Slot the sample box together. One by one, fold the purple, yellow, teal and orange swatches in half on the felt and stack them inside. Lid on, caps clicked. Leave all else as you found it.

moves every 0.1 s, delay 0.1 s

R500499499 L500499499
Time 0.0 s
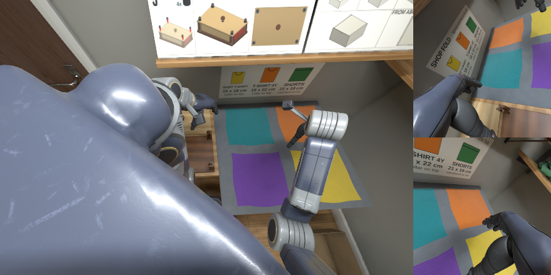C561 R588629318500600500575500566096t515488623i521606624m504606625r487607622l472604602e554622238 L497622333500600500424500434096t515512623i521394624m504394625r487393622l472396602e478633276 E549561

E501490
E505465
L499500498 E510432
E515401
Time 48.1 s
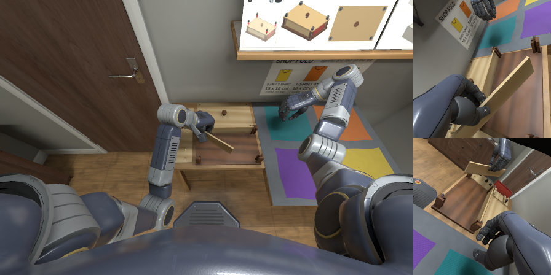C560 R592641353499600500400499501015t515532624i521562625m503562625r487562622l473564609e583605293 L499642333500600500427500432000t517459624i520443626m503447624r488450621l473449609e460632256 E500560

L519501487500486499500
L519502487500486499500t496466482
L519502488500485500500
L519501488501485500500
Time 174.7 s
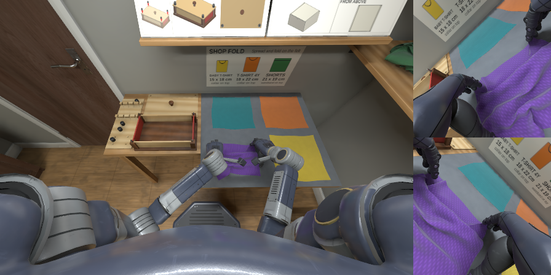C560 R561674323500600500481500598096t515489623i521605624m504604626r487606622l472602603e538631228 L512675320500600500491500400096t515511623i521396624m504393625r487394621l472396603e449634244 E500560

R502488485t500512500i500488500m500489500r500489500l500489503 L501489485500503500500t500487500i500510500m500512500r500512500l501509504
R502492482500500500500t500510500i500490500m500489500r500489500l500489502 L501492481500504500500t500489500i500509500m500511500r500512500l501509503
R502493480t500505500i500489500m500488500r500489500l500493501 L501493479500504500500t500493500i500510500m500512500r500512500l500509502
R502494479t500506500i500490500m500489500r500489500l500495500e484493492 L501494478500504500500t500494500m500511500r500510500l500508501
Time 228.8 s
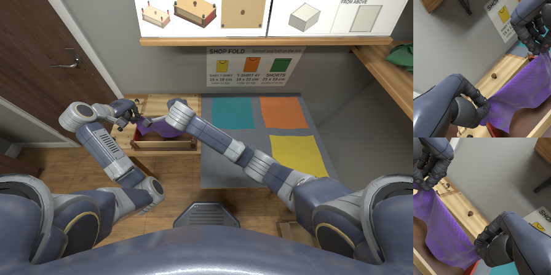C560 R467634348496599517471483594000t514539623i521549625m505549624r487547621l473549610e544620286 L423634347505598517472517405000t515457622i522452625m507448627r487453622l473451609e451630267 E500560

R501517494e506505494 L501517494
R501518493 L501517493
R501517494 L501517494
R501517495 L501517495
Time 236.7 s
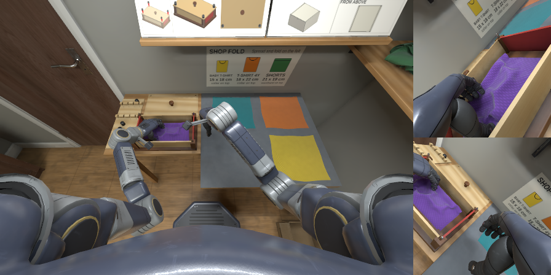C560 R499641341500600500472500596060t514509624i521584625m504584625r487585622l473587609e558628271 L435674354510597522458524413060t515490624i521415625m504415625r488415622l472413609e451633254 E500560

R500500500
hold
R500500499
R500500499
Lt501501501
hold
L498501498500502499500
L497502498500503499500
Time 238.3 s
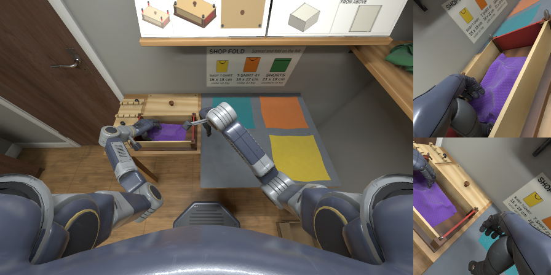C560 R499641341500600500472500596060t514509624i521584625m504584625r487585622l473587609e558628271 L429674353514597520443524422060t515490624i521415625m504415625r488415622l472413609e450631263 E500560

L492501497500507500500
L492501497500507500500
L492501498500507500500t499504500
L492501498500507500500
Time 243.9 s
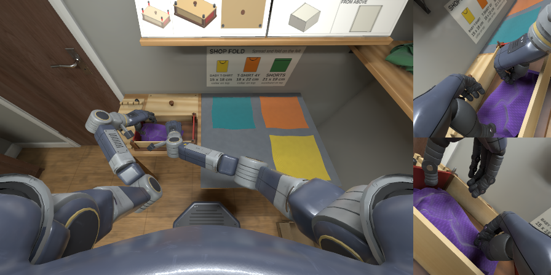C560 R454676356492594533476466591000t515553620i523549624m506549625r487547622l473548610e535620283 L427659353508599512442514420060t515491624i521415625m504415625r488415622l472413609e449629269 E500560

R508499504500499500500
R509499505500499500500
R509499505500498500500
R509499504
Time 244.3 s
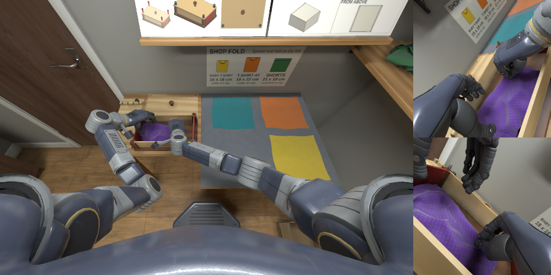C560 R457676358491594533475466591000t515552620i522549624m506549625r487547622l473548610e538621283 L427659353508599512442514420060t515491624i521415625m504415625r488415622l472413609e449629269 E500560

R509500504500499500500
R509500504501499500500
R509499504501498500500
R509499504
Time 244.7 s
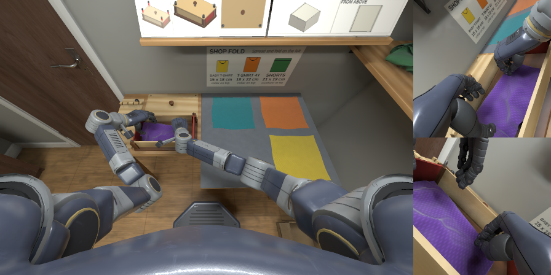C560 R460676361491594533473466590000t515552620i522549624m506549625r487547622l473548610e541622282 L427659353508599512442514420060t515491624i521415625m504415625r488415622l472413609e449629269 E500560

R509499505500499501500
R509499505500499501500
R507499503500499500500
R505499501
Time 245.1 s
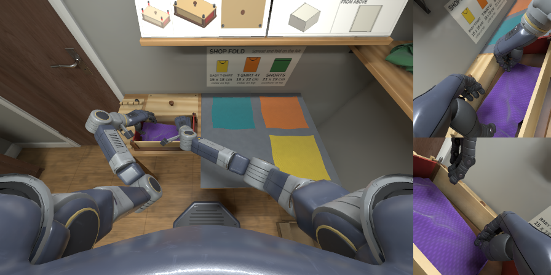C560 R464676363490594533471466589000t515552620i522549624m506549625r487547622l473548610e543623282 L427659353508599512442514420060t515491624i521415625m504415625r488415622l472413609e449629269 E500560

R503500500
hold
hold
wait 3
R501498499
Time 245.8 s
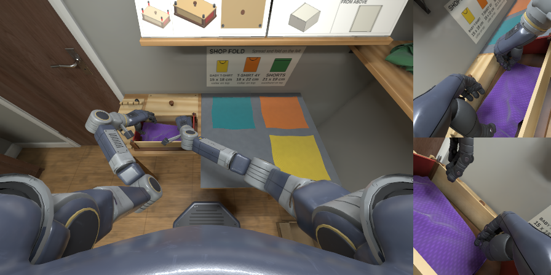C560 R465676363490594533471466589000t515552620i522549624m506549625r487547622l473548610e544623282 L427659353508599512442514420060t515491624i521415625m504415625r488415622l472413609e449629269 E500560

hold
hold
hold
R501493497 L501499500500503500500t500502500i500499500m500498500r500498500l500498500
R501485496 L502499501500505501500t500510500i500490500m500490500r500490500l501493498
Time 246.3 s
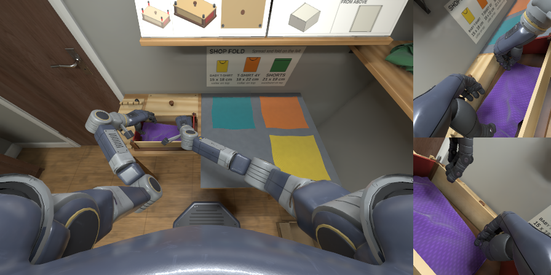C560 R465676363490594533471466589000t515552620i522549624m506549625r487547622l473548610e544623282 L427659353508599512442514420060t515491624i521415625m504415625r488415622l472413609e449629269 E500560

R502476495499500500500e507499503 L503498503499508501500t500515500i499487500m500486500r500486500l500490496
R503470493497500499500 L504498504499510502500i499488500m500488500r500488500l500491496
R503468493495501498500 L504498504499511502500l499493497
R504469492493501498500m499492495r500504500l500502500 L504498503499512502500i500498500
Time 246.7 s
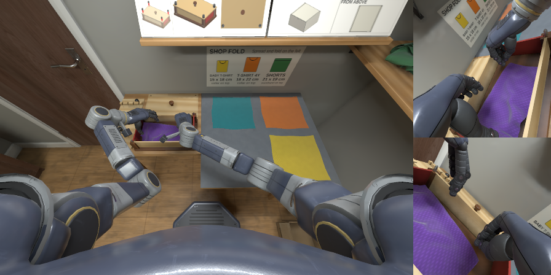C560 R465666361490595531471468590000t515552620i522549624m506549625r487547622l473548610e547623282 L428659355507599510433512427086t515504624i521403626m504403625r487402622l473406607e447628273 E500560

R505468492492501498500t502515490i499488495m498494497l500504500 L503498504499512502500e497491517
R506469493492502498500t501507495i500493498m498497499 L504498504499511502500l500498499
R509473492493501498500t500498499i500498500m499499500 L505498504499511501500
R514478490494501498500t499489503i498505502m500502502 L504498504499511502500
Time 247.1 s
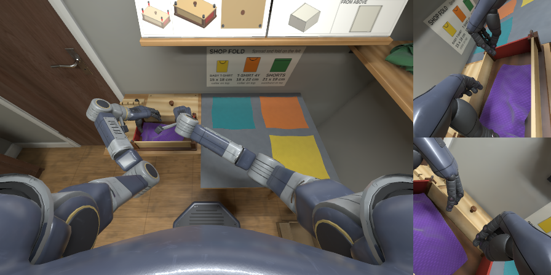C560 R467653358494598521472478594000t515555618i525546624m503548624r487550622l473552610e547621285 L429658357506600507421509440090t515506624i521401626m504401625r487401622l472401605e446625280 E500560

R522484489495501498500t499490503 L504498504499511502500
R527490487495500498500t499491502m500502501 L504497504499511502500
R529492487495500498500i501502501 L504497504499511502500
R529493487495500499500t498492502i501503501e515505492 L504498504499511502500
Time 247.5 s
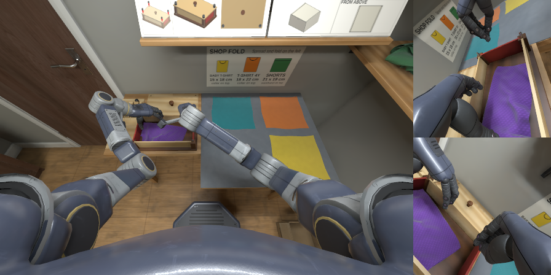C560 R476646353496599513472487595000t514551618i523549625m503548625r487551622l473552610e551622283 L430658359504600504411506454090t515506624i521401626m504401625r487401622l472401605e443621285 E500560

R529493487495500499500t498492502 L504498504499512502500
R529493487496500498500t498492502i501503501 L504498504499512501500
R529493487496500498500t497492502 L504498503499511501500
R528493487495500499500t497492502i502504501 L503498503499510502500
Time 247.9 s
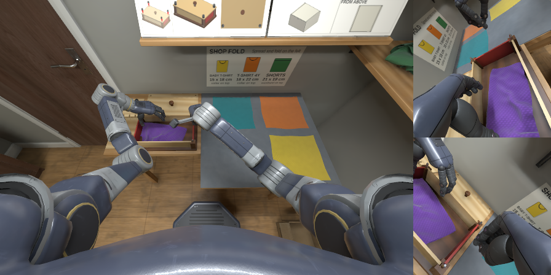C560 R488643347498600506472494596000t514550618i523549625m503548624r487551622l473552610e557625278 L432657361502600502404503471090t515506624i521401626m504401625r487401622l472401605e440617290 E500560

R522494489496500499500 L503498503499509502500
R516495492497500499500t497491501i502504501 L503498502499506501500
R509497496t496492502 L502499500500503500500
Rt496492502
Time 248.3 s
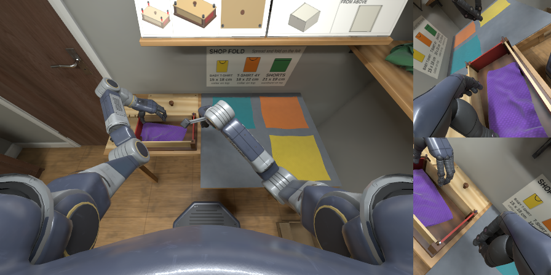C560 R498641343500600500472500596000t514549617i524548625m503547624r487551622l473552610e560627274 L433657362500600500401500483090t515506624i521401626m504401625r487401622l472401605e438613294 E500560

Ri502506502 L500499499
hold
hold
L500501496500499499500
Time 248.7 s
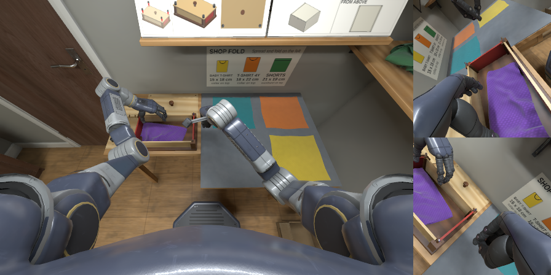C560 R499640343500600500472500596000t514548617i526552626m503547624r487551622l473552610e560627274 L433657362501600500401501484090t515506624i521401626m504401625r487401622l472401605e438613295 E500560

Ri499499500m500503501 L499504492501498497500
Ri498498499 L498507488501497495500
Ri498498499 L498508486502496494500
Ri498498499 L497509485502495493500
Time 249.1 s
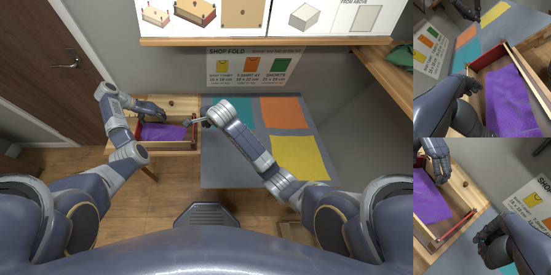C560 R499640343500600500472500596000t514546617i525553626m503548624r487551622l473552610e560627274 L432659360505600501402505481090t515506624i521401626m504401625r487401622l472401605e438615292 E500560

Rt495496502m500501501 L497509484502495493500
Rt495485503i499500500m500502501 L497509484502496493500
Rt495487503 L498509485501496493500
L498511488501496494500
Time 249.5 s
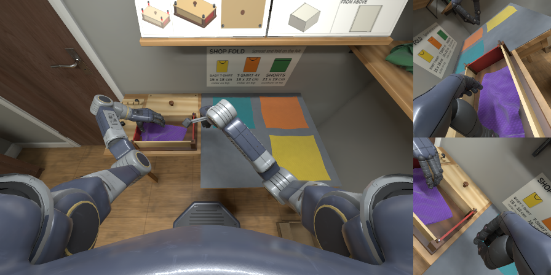C560 R499640343500600500472500596000t514545618i523552626m504548625r487551622l473552610e560627274 L431663354515599505404516475090t515506624i521401626m504401625r487401622l472401605e439620286 E500560

Rt499495502i499499500 L499513491501497496500
Rt501498502 L500514495
Rt502500502 L501515498
Rt503503500i499496499m501499499 L501513499
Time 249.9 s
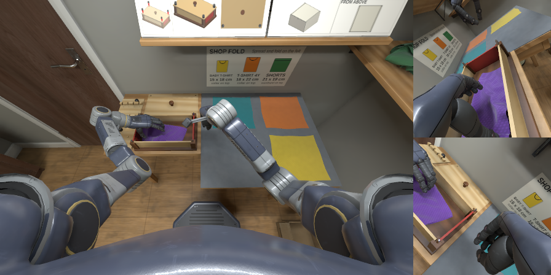C560 R499640343500600500472500596004t510532621i522552626m503550625r487551622l473552610e560627274 L431669350521597507407522471090t515506624i521401626m504401625r487401622l472401605e439622283 E500560

Rt504517495i498489495m501495497 L500509499
Rt505528488i498483492m501492495 L500503501
Rt505528487i498484492m501492496 L499500503
Rt504517493i499490495m500495498 L498499505
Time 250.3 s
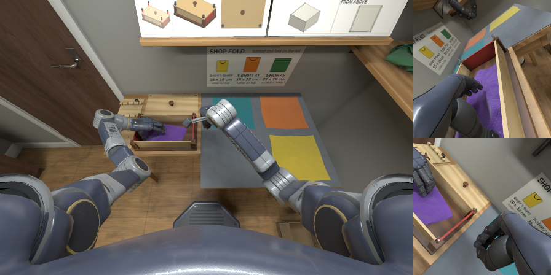C560 R499640343500600500472500596000t512540620i520546624m504548624r487551622l473552610e560627274 L431673350521598506407522471090t515506624i521401626m504401625r487401622l472401605e438622283 E500560

Rt504508497i502494497m500497498 L498499506
Rt502494503i502506502m499502501 L498499507
Rt501494503i502506502 L499499507
Rm500502501 L499499505
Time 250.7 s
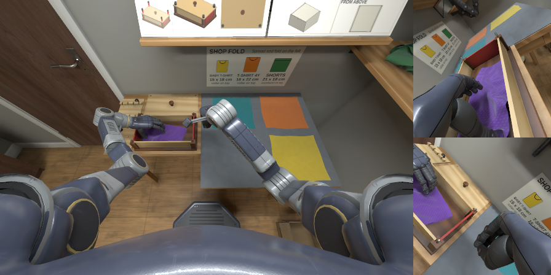C560 R499640343500600500472500596000t512542620i522547624m504549625r487551622l473552610e560627274 L430673353521598506407522471090t515506624i521401626m504401625r487401622l472401605e437620285 E500560

Rt500498502i500502501 L499498504
Rt501500501i499500500 L500499501
hold
Rt501502501 L501494499
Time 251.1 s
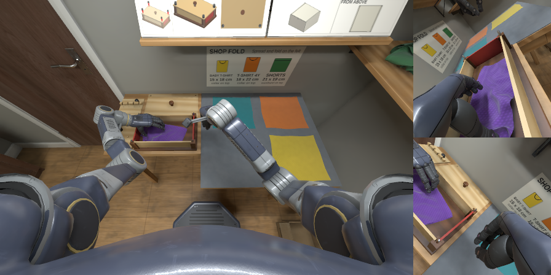C560 R499640343500600500472500596000t513537623i522552626m504551626r487551622l473552610e560627274 L429673355521598506407522471090t515506624i521401626m504401625r487401622l472401605e435619287 E500560

L501488500
Rt501503501i500499500 L503483503499500503500
Rt501505501m500499500 L504480506498499506500
Rt501501500 L505478508498499507500
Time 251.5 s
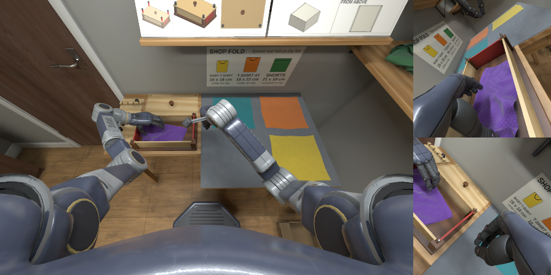C560 R499640343500600500472500596000t514538624i521551626m504551626r487551622l473552610e560627274 L429669356519598506407520471090t515506624i521401626m504401625r487401622l472401605e436619287 E500560

Rt502513495i499492497m501496498 L506478509498499508500
Rt502514494 L506478510497499509500
Rt503524489i498487494m501494496 L505479509497498509500
Rt503521491m500495497 L505482507498499507500
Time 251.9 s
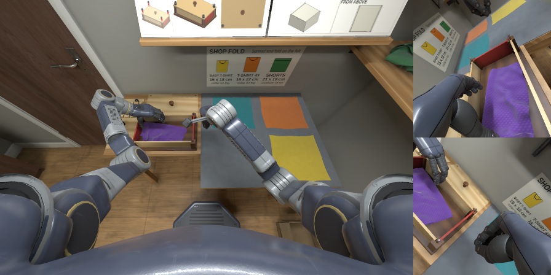C560 R499640343500600500472500596000t514542624i521550626m504549625r487551622l473552610e560627274 L431660360507600502405508469090t515506624i521401626m504401625r487401622l472401605e439617290 E500560

Rt502512496i499492497m500497499 L504487505498499504500
Rt501502499i502497499m499500500 L502493502499499502500
Rt501500499i502498499 L501498500500500501500
Ri501498499
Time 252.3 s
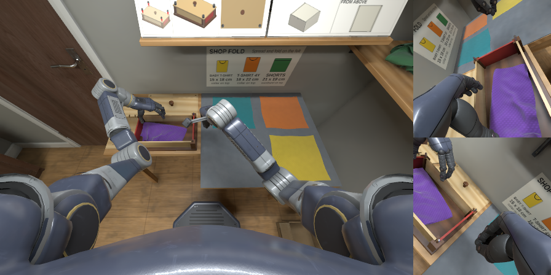C560 R499640343500600500472500596000t514544623i521551626m504550625r487551622l473552610e560627274 L432654363500600500406500467090t515506624i521401626m504401625r487401622l472401605e440616292 E500560

hold
R500500499l500501500 L500499499t500495500i500503500m500504500r500503500l500504502
R495501501t500495501i500505501m500506501r500507500l499506500 L499500498500498500500t500487500i500511500m500512500r500511500l500511504
R490502502t500483501i501516502m500513501r499518501l498516501 L498501497500495500500i500511500
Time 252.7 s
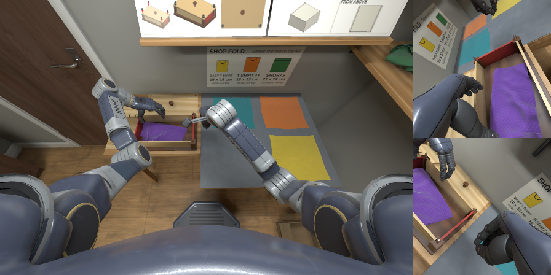C560 R498641343500600500472500596000t514542623i522551626m503550625r487551622l473553610e560627274 L432654363499600500406499467086t515503624i521403626m504403625r487402622l472403606e440616292 E500560

R484503504501501500500t500475501i500521501m500521501r500521501l500523500 L498503495500492500500t500488500i500510500m500512500r500511500l500510502e507506494
R479505506i499520500m501522500r500520499l500516500 L497504494500490500500t500488500i500510500m500512500r500511500l500506500
R476506507500501500500t501488500i499513499l500512499 L497504494500489500500t500495500i500511500m500510500r500511500l500505500
R476506507500501500500i499507499l501506499 L497504494500489500500t500496500i500504500m500505500r500505500l500504500
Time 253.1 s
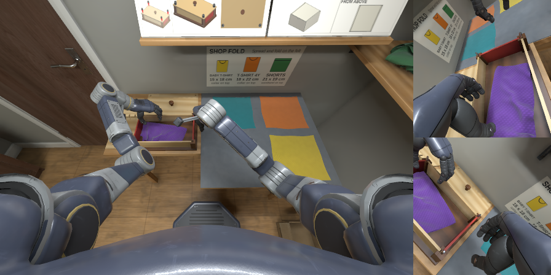C560 R490643345500600500473500596039t514519624i522573627m504572626r487574622l472574610e557625278 L430656361500600500411499455055t515488624i521417626m504419625r487417622l473416609e442618289 E500560

R477505506i500502499 L497503493500489500500t500497500i500504500m500503500r500503500l500504500
R477505506501501500500 L497503493501489500500m500501500
R477506506 L497504494501489500500i500504500m500502500
R478508506500501501500 L497504494500489500500t501488498i500508498m500504499
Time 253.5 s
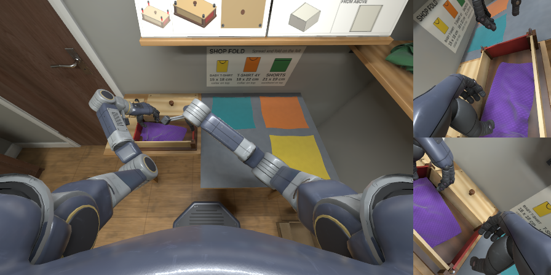C560 R480645349501600500475500597045t515516624i521576626m504577626r487577621l473579609e551621285 L429658359500600500420500441047t515484624i521423626m504423625r488422622l473421609e445622284 E500560

R480510505500501501500e489491510 L497504494500489500500t500499500i500500499m501500500
R482513504 L497504494500489500500i500498500m500499500
R483516503 L497504494500489500500
R485519502 L497504494500489500500
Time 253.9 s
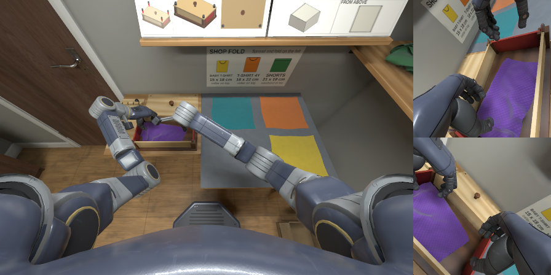C560 R471651351500600500475500597045t515516624i521576625m504577625r487577621l473579609e546618289 L427660357500600500431500428043t515482624i521424625m504424625r488422622l473421609e447625279 E500560

R486519502 L497504494500489500500
R486520502 L497504494500489500500
R488521501 L497507494500490500500
R492522500 L498511494500492500500
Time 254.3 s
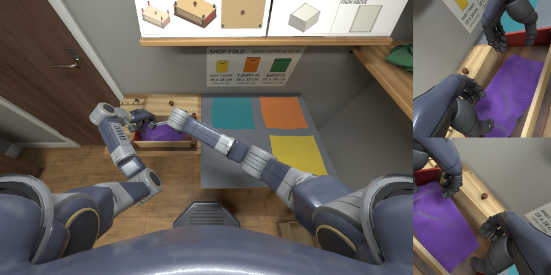C560 R464660353500600500475500597045t515516624i521576625m504577625r487577621l473579609e541617290 L425662354500600500444500417045t515483624i521423625m504423625r488422622l473421609e448628273 E500560

R497523499 L499516495
R500523497 L500520495
R501519497 L500519495
R501514498 L500514496
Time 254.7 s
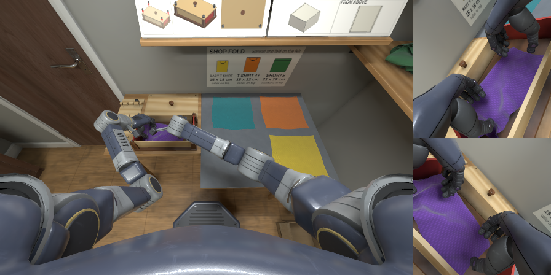C560 R463670352500600500476500597045t515516624i521576625m504577625r487577621l473579609e539617288 L425670353501600500448500414045t515483624i521423625m504423625r488422622l473421609e449629269 E500560

R501507498 L500506498
hold
hold
R501499500
hold
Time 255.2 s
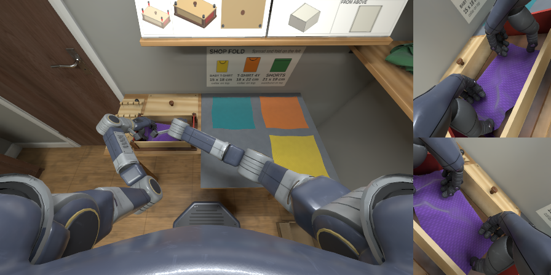C560 R462673352500600500475500597045t515516624i521576625m504577625r487577621l473579609e538618287 L424673352501600500448500414045t515483624i521423625m504423625r488422622l473421609e449630268 E500560

L501500499
R501500499 L501501500
R501502499 L501503500
R501505499 L501505499
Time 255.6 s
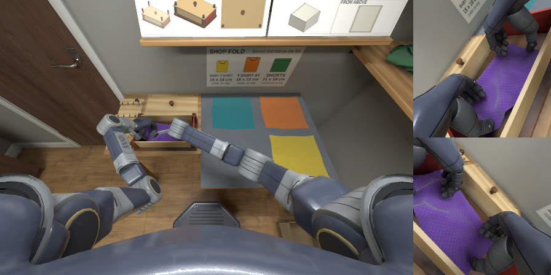C560 R462673352500600500475500597045t515516624i521576625m504577625r487577621l473579609e538618288 L425673352500600500448500414045t515483624i521423625m504423625r488422622l473421609e449630268 E500560

R501506499 L501506499
R501505499 L501505499
R501504499 L501504499
hold
